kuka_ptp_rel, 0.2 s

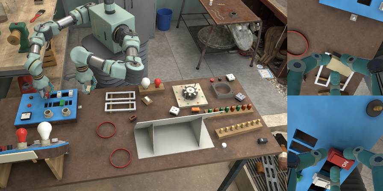R joints 91 -2 -98 59 -117 100 -29, 569 58 876, 1 -1 -100, -51 -86 0, 32, tips 0 -23 146, 21 12 146, -21 12 146. L joints 108 62 -93 124 -116 117 -51, 388 293 999, 0 0 -100, 26 -97 0, 22, tips 0 19 146, 15 -9 146, -18 -10 146. Torso joints 321. Base. Camera 702 1177 1903, -43 -53 -73, -78 62 1

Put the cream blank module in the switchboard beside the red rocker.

R: PTP_REL {A1 0.68, A2 1.51, A3 0.14, A4 2.51, A5 0.10, A6 0.35, A7 0.79}
R: GRIP(32.7)
R: SET_index({index_x 0.0, index_y 1.0, index_z 0.0})
L: GRIP(6.5)
